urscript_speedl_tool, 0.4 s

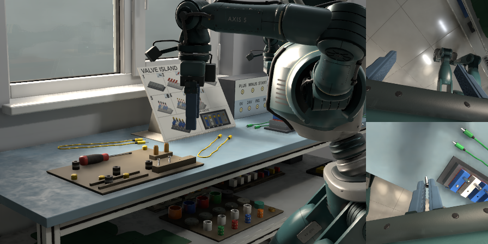R 343 302 2033, -1 100 -1, 3 1 100, 8. L 23 216 1072, 0 100 0, 8 0 100, 110. Base. Camera 475, 0 21 98, 100 -1 0

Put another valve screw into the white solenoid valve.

speedl(in_tool([-0.165, 0.179, 0.012, 0.00, 0.00, 0.00]), a=5) # right
rq_move(255) # right
speedl(in_tool([0.000, 0.000, 0.000, 0.00, 0.00, 0.00]), a=5) # left
rq_move(0) # left
set_base([0.000, 0.000, 0.000])
